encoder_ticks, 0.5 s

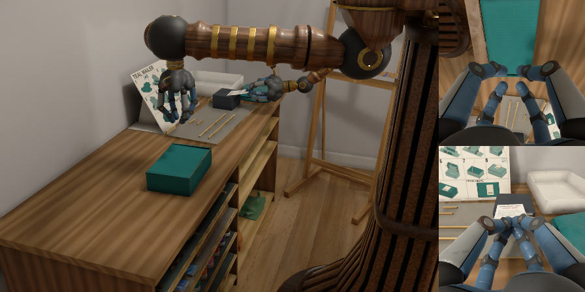R joints 96 83 -136 92 -87 -32 -56, 631 -717 115, 97 -6 -23, -21 -69 -69, 0, tips 0 -9 179, 10 0 179, 0 10 178, -10 0 177. L joints 20 94 -101 91 95 -79 -61, 687 -13 229, -2 0 -100, 66 75 -1, 30, tips 0 25 179, 24 0 179, 0 -25 179, -25 0 179. Torso joints 349. Base. Camera 46 1281 803, 32 -84 -43, -94 -35 0
3137,2991,504,3100,1058,1680,1409,0,0,-9,179,10,0,179,0,10,178,-10,0,177,2278,3122,894,3086,3133,1150,1352,30,0,25,179,24,0,179,0,-25,179,-25,0,179,349,0,0,2048

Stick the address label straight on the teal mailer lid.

3165,3018,488,3306,1289,1653,1121,0,0,20,159,-29,0,147,1,-25,150,24,-2,150,2277,3122,894,3085,3133,1150,1351,31,0,25,178,25,0,179,0,-25,179,-25,0,179,349,0,0,2049
